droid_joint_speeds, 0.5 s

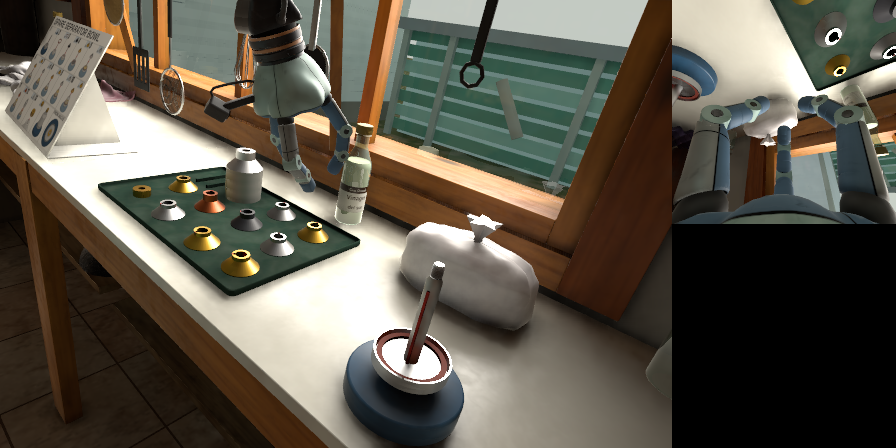R joints -9 5 114 -4 30 -47, 488 73 177, 40 5 -92, 46 85 25, 38, tips 0 -27 147, 23 14 147, -24 14 147. Torso joints 280. Base. Camera 326 -441 351, 34 84 -41, 94 -30 16

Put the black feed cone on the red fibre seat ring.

[-0.51, 0.37, -0.33, -0.05, 0.48, 0.70, 0.73, 0.000, 0.000, 0.000, 0.000, 0.000, 0.000, 0.000, 0.000, 0.000, 0.000, 0.000, 0.000, 0.000]
